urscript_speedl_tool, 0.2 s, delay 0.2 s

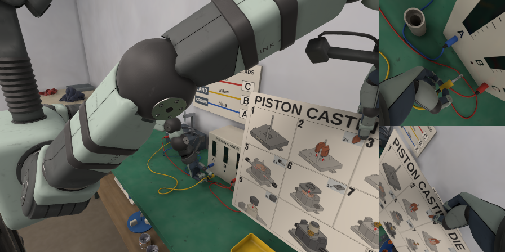R 266 123 289, 5 100 5, 61 -7 79, 0, tips 13 32 104, 19 42 106, 4 40 103, -11 39 101. L 88 518 698, 79 43 -43, 23 -87 -44, 2, tips 16 -28 89, 15 -48 91, 6 -38 53, -9 -36 47. Base. Camera 570, 0 38 93, 100 0 0

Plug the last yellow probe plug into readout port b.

speedl(in_tool([0.000, 0.000, 0.000, 0.00, 0.00, 0.00]), a=5) # right
rq_move(255) # right
set_thumb([0.000, 0.000, 0.000]) # right
set_index([0.000, 0.000, 0.000]) # right
set_middle([0.000, 0.000, 0.000]) # right
set_ring([0.000, 0.000, 0.000]) # right
speedl(in_tool([0.000, -0.003, 0.002, 0.00, 0.00, -0.03]), a=5) # left
rq_move(255) # left
set_thumb([0.000, 0.005, 0.003]) # left
set_index([0.000, -0.005, 0.005]) # left
set_middle([0.000, 0.000, 0.000]) # left
set_ring([0.000, 0.000, 0.000]) # left
set_base([0.000, 0.000, 0.00])
